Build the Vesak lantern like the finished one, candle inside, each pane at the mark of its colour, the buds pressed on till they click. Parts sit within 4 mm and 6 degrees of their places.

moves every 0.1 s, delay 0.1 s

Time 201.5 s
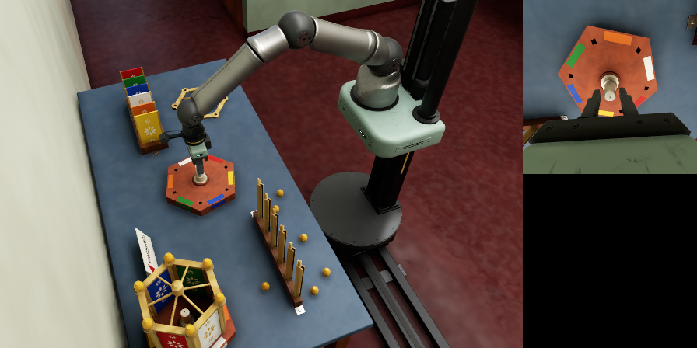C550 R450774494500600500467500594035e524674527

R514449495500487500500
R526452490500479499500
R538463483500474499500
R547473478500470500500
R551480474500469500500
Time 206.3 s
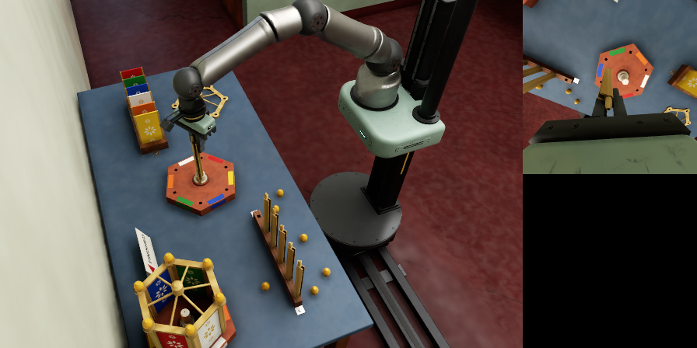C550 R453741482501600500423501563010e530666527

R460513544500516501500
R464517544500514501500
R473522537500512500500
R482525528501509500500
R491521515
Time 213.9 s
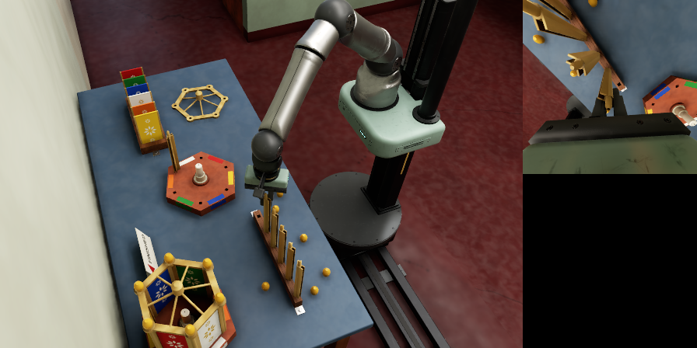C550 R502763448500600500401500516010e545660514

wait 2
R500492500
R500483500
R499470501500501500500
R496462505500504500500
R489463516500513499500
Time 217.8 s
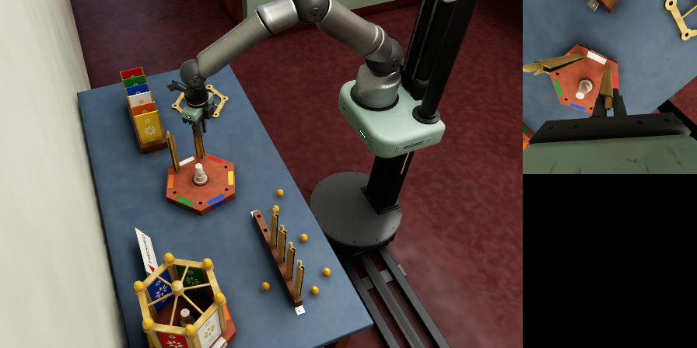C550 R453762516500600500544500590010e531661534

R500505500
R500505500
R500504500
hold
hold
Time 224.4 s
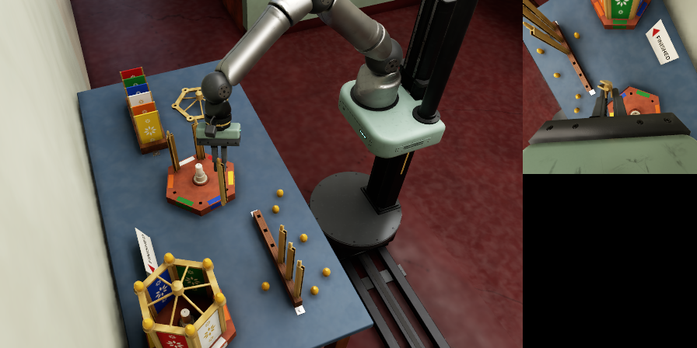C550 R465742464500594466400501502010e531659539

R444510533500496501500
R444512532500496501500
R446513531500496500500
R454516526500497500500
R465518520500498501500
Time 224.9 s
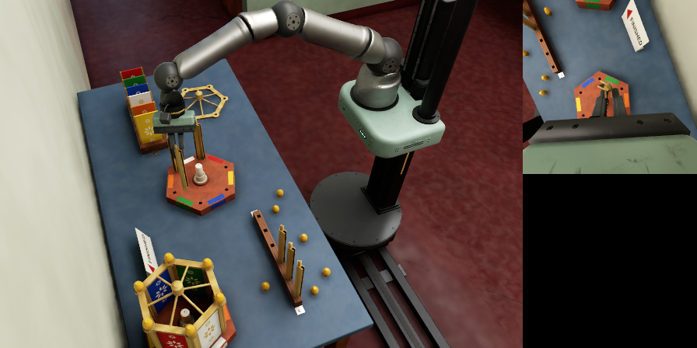C550 R436749481503594466400501494010e514682542

R480517511
R492515504
R499508500
hold
hold
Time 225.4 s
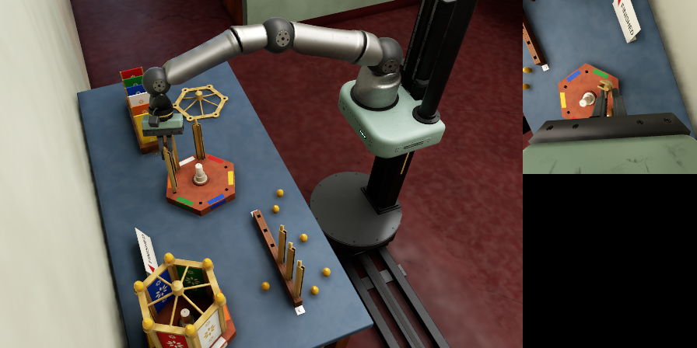C550 R430755484502594466400500494010e511689541

hold
R500500500
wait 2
R500501500
R499503500
R499505500
R500505500
R500504500
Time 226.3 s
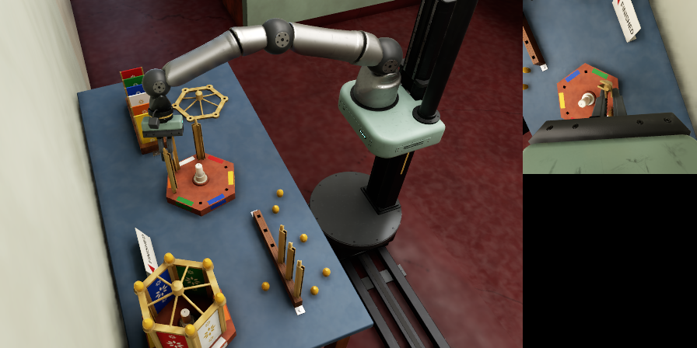C550 R430757484502594466400500494010e510690541

R500504500
R500505500499500500500
R500505500
R500505500
R500505500
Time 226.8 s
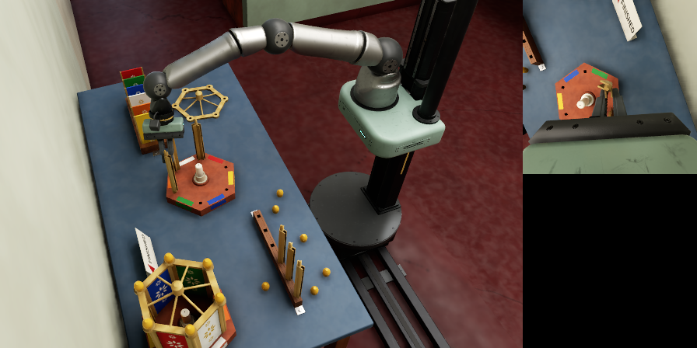C550 R430760484502594466400500494010e510691542

R500505500
R500505500
R500505500
R500505500
R500504500
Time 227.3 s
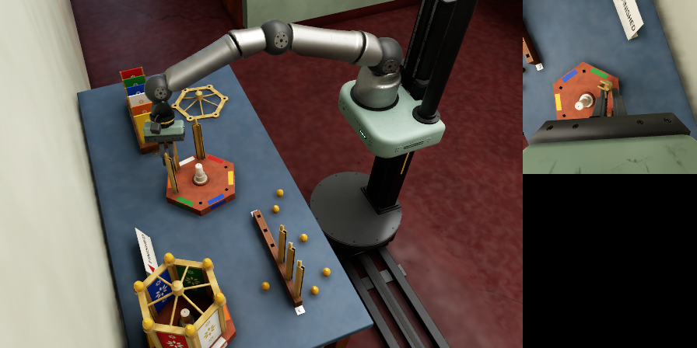C550 R430763484502594465400500494010e510692542

hold
hold
R500501500500500500512
hold
hold
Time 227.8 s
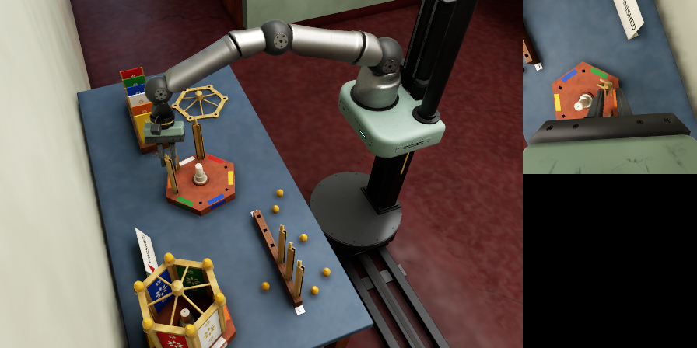C550 R430763484502594465400500494022e510692542

hold
hold
hold
hold
R500491500
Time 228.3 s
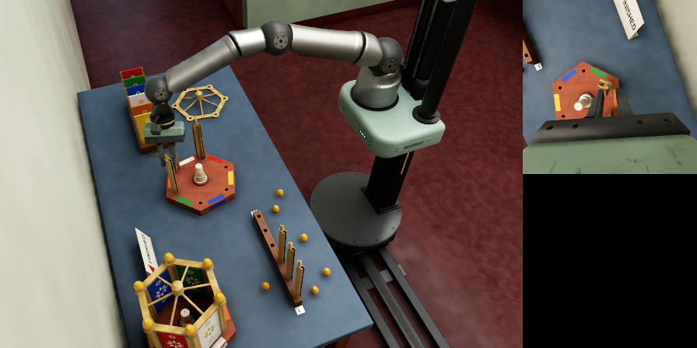C550 R430763484502594465400500494022e510692542

R500480500
R500465500
R501455499
R509457494501501499500
R518465486502501499500
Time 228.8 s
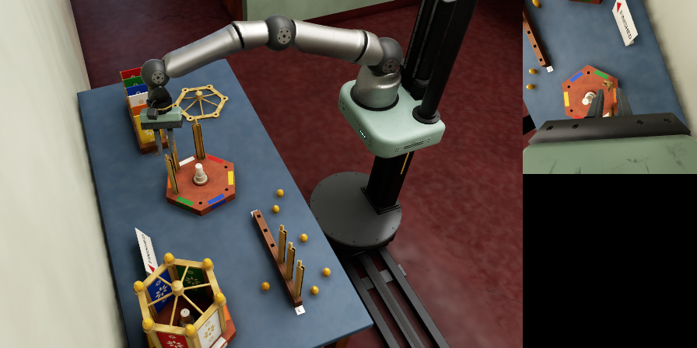C550 R431747484502594465400500494022e511688542

R532475476504502500500
R544482468506503499500
R550488464506504499500
R551494463506504499500
R552496463507504499500
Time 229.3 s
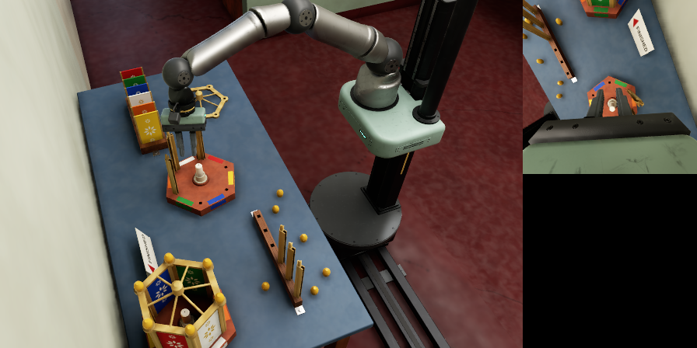C550 R455735466502597475400502500022e526667534

R551499462507504499500
R551501462507504500500
R550502463508504500500
R551503461507505499500
R550506461507505500500
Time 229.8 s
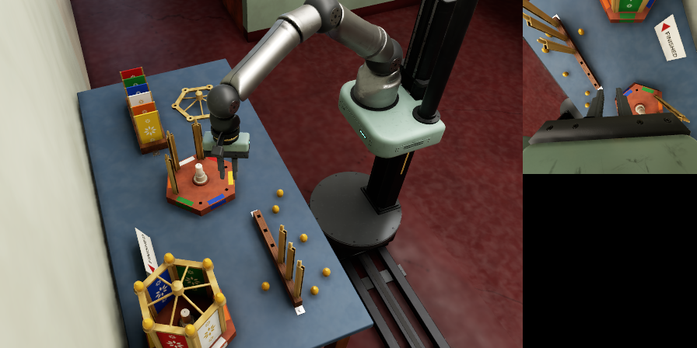C550 R483736444501599489400502510022e540661519

R550507462506504500500
R549508462506503500500
R543508467505503500500
R537509471504502500500
R525508481502501500500
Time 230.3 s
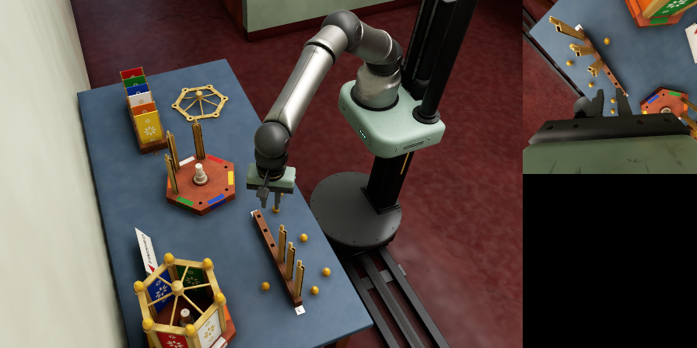C550 R506740427500600498401500516022e549663506

R514508489
R506503496
hold
R500500500
hold
hold
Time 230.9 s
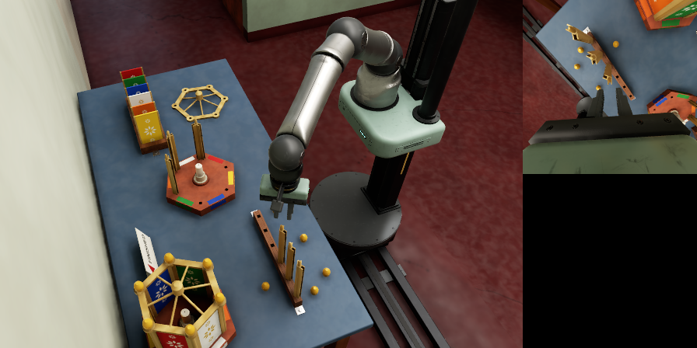C550 R512742422500600499401500516022e552666502

R500507500
R500516500
R500528500
R500536500
R500535500
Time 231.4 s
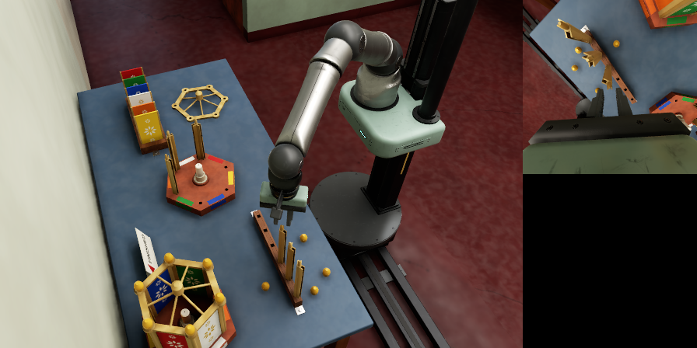C550 R512751422500600499401500516022e551667501

R500528500
R500519500
R500513500
R500507500
hold
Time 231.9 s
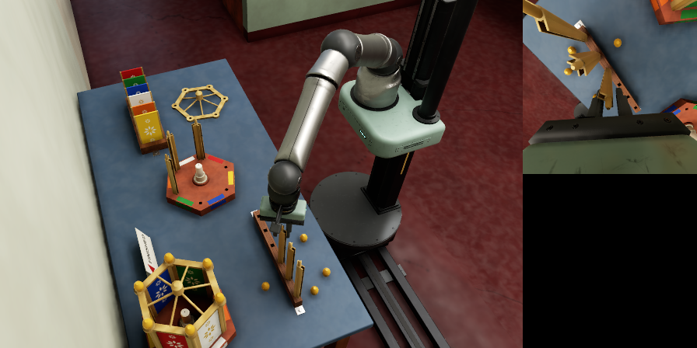C550 R512764422500600499401500516022e549672498

R500499500
R500499500501500500478
hold
hold
hold
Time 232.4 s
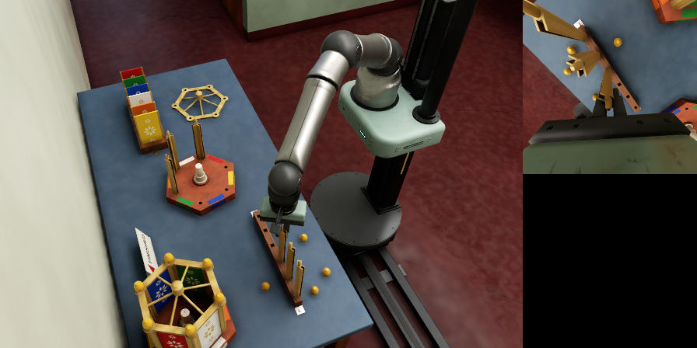C550 R512763422500600500401500516010e549672498

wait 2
R500492500
R500480500500501500500
R499463500500504500500
R499451502500509500500
R496446508500521500500
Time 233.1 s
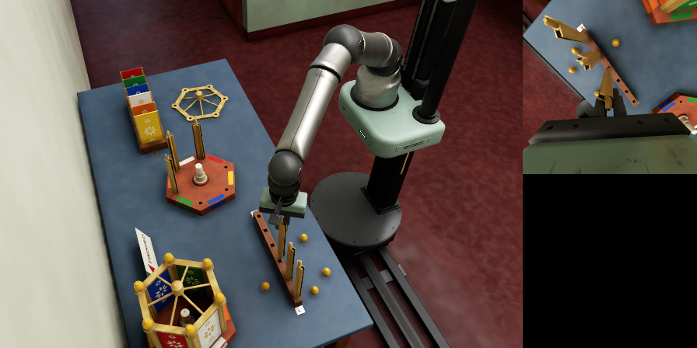C550 R512752422500600500402500521010e550669500

R492449516500533500500
R485459528500540500500
R479470540500543500500
R476482545500544499500
R476493546500544499500
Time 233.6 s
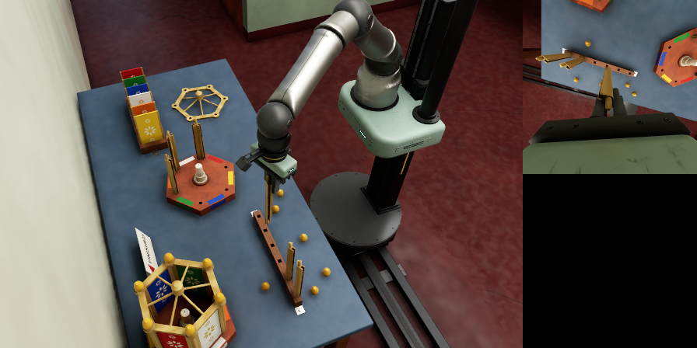C550 R503728440500600499445501583010e555654512

R476500545501545500500
R476503545501545500500
R477507544500544500500
R477509545500544500500
R477510545500544500500
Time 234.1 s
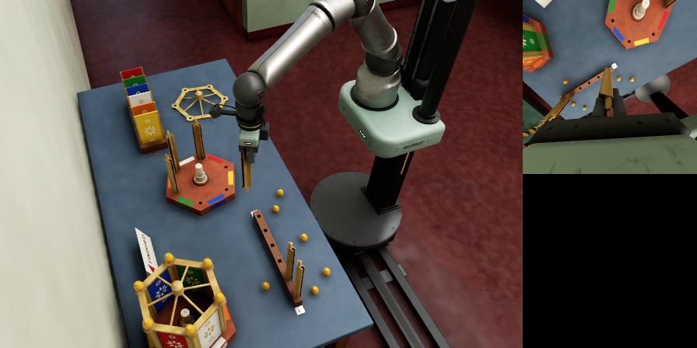C550 R490731465500600500528500596010e557648521

R476512544500544500500
R475516546500545500500
R475519548501545500500
R475523548501543500500
R476528546500540500500
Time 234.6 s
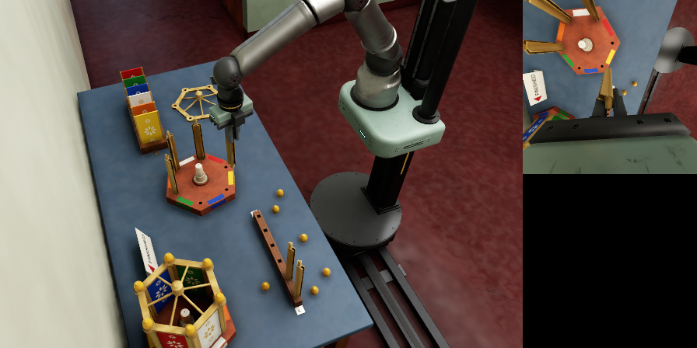C550 R478739488500600500587500549010e554647525

R481532536500532500500
R487533525500523500500
R493527513500512500500
R498518505
R500508500
